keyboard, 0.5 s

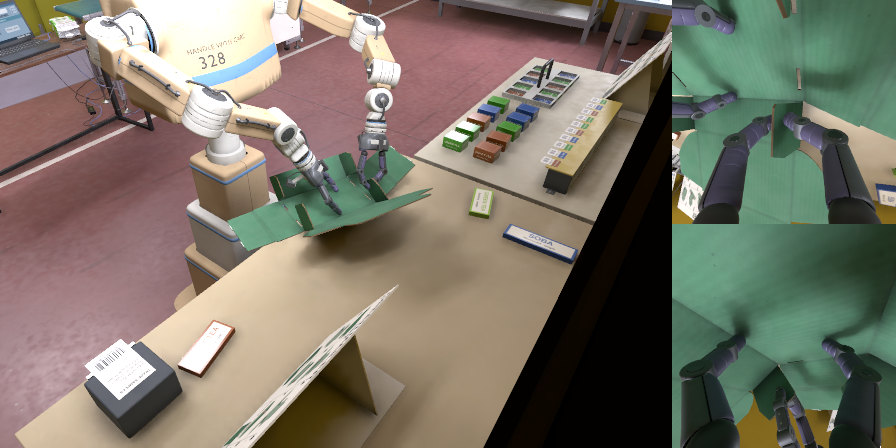R -3 813 1093, 54 84 4, -7 0 100, 90, tips 0 -54 146, 0 53 146. L 95 770 1104, -8 90 -43, 87 28 40, 0, tips 0 7 145, 0 -8 146. Base. Camera 831, 0 64 77, 100 1 0

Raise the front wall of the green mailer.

R> x1 index 0 -1 1 L> a2 f12 w21 i4 e1 j3 index 0 1 1
